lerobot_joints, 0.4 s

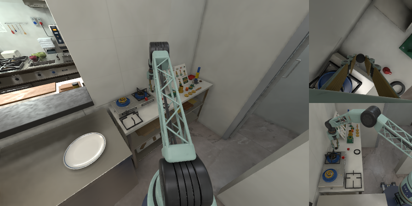R joints 46 63 57 0 60 29, 752 -737 69, 1 0 -100, -97 -26 -1, 37. Torso joints 177. Base. Camera 33 142 758, 48 -62 -62, -79 -62 0
{"j1.pos": 45.7, "j2.pos": 62.7, "j3.pos": 57.1, "j4.pos": 0.3, "j5.pos": 59.6, "j6.pos": 29.2, "grip.pos": 21, "t1.pos": 176.6, "forward.pos": 0.0, "left.pos": 0.0, "turn_left.pos": 0.0}

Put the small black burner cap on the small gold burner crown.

{"j1.pos": 43.7, "j2.pos": 57.2, "j3.pos": 58.3, "j4.pos": -0.1, "j5.pos": 64.4, "j6.pos": 25.4, "grip.pos": 16, "t1.pos": 176.7, "forward.pos": 0.1, "left.pos": 0.2, "turn_left.pos": 0.0}
